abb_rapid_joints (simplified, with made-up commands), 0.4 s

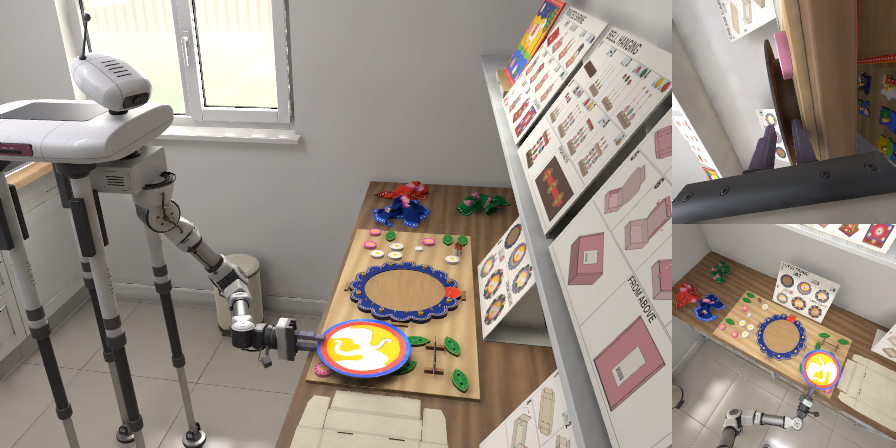R joints -48 35 106 112 52 -68 10, 775 -203 38, 100 0 0, 0 0 -100, 22. Torso joints 649. Base. Camera 1064 -1450 1005, -17 89 -43, 98 18 -2
MoveAbsJ [-47.7,34.8,105.8,112.3,51.9,-68.0,10.4], v10, fine, tool0;
g_MoveTo 22.4;
Set_torso [648.6];
Set_base [0.0,0.0,0.0];

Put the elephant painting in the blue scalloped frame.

MoveAbsJ [-47.6,34.9,105.7,112.3,51.8,-67.9,10.4], v10, fine, tool0;
g_MoveTo 0.4;
Set_base [0.2,0.1,0.0];
